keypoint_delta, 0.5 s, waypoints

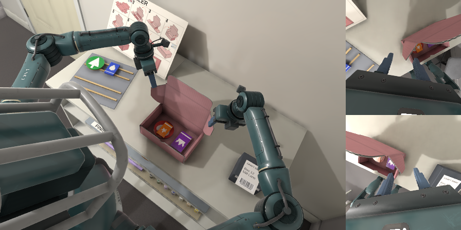R 238 755 433, -17 97 17, 98 17 -1, 54. L -13 753 624, 23 97 -11, 25 -16 -95, 54. Base. Camera 968, 8 85 52, 100 -9 0

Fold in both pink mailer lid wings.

R547517482458473502444483560 L470517541511474462570483464
